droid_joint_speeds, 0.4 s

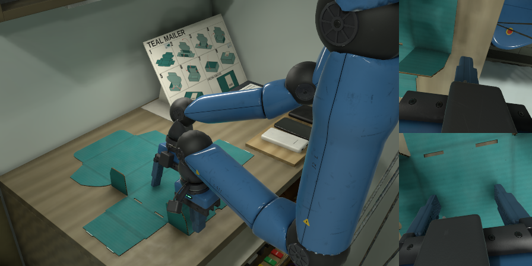R joints -22 35 40 18 -68 -72, 570 56 18, 1 31 -95, 100 -2 0, 93. L joints -12 -5 103 3 -98 -79, 397 137 53, 0 -5 -100, -100 2 0, 0. Torso joints 744. Base. Camera -90 706 774, 55 -65 -53, -77 -64 -1

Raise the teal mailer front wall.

[0.00, 0.00, 0.00, 0.00, 0.00, 0.00, 0.00, 0.06, 0.14, -0.14, 0.00, -0.01, -0.06, 1.00, 0.000, 0.000, 0.000, 0.000]
